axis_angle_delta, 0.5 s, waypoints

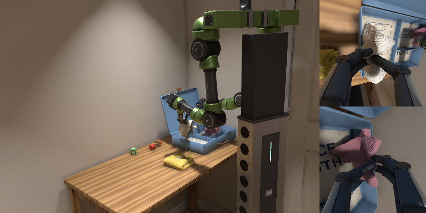R 609 -184 103, 40 -74 -54, 20 -50 84, 0, tips 0 -4 141, 12 7 144, -12 6 144. L 435 157 212, 25 -27 -93, 30 -89 34, 0, tips 0 5 141, 12 -7 144, -12 -8 145. Base. Camera -1178 1095 782, 88 -41 -24, -43 -90 -5

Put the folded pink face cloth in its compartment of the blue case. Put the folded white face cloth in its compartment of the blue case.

right position: -1.9 5.2 -2.9; rotation: 0.92 0.39 0.00 11.7; thumb: 0.0 2.1 -1.4; index: 0.0 -2.1 -1.1; middle: 0.0 -2.0 -1.1
left position: 0.0 0.0 0.0; thumb: 0.0 -2.3 -1.5; index: 0.0 2.1 -1.1; middle: 0.0 2.1 -1.1
base: 0.0 0.0 0.0
